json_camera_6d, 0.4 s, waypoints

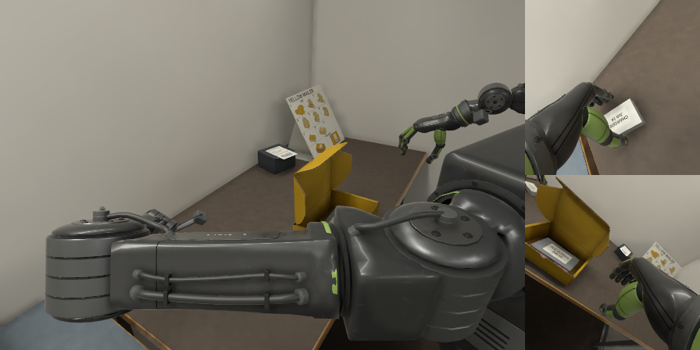R 440 -58 896, -14 83 55, -85 -38 36, 55, tips 15 12 124, 21 81 125, 3 82 126, -13 82 121, -27 84 109. L -251 235 780, 2 88 47, 60 37 -71, 82, tips 15 1 124, 21 -96 127, 4 -95 125, -13 -96 121, -27 -96 107. Base. Camera 1396, -4 -88 -46
{"right": {"position": [0.440, -0.058, 0.896], "rotation": [-0.505, 0.418, -0.756, -0.852, -0.379, 0.360], "gripper": 0.055, "thumb": [0.015, 0.012, 0.124], "index": [0.021, 0.081, 0.125], "middle": [0.003, 0.082, 0.126], "ring": [-0.013, 0.082, 0.121], "little": [-0.027, 0.084, 0.109]}, "left": {"position": [-0.251, 0.235, 0.780], "rotation": [0.802, -0.299, 0.517, 0.596, 0.368, -0.714], "gripper": 0.082, "thumb": [0.015, 0.001, 0.124], "index": [0.021, -0.096, 0.127], "middle": [0.004, -0.095, 0.125], "ring": [-0.013, -0.096, 0.121], "little": [-0.027, -0.096, 0.107]}, "base": [0.000, 0.000, 0.000]}

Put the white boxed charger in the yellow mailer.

{"right": {"position": [0.440, -0.059, 0.896], "rotation": [-0.505, 0.418, -0.756, -0.852, -0.380, 0.359], "gripper": 0.055, "thumb": [0.015, 0.011, 0.124], "index": [0.021, 0.081, 0.125], "middle": [0.003, 0.082, 0.126], "ring": [-0.013, 0.082, 0.121], "little": [-0.027, 0.084, 0.109]}, "left": {"position": [-0.250, 0.251, 0.788], "rotation": [0.802, -0.305, 0.513, 0.595, 0.346, -0.725], "gripper": 0.084, "thumb": [0.015, 0.002, 0.124], "index": [0.021, -0.097, 0.125], "middle": [0.004, -0.096, 0.125], "ring": [-0.013, -0.096, 0.122], "little": [-0.027, -0.096, 0.106]}, "base": [0.000, 0.000, 0.000]}
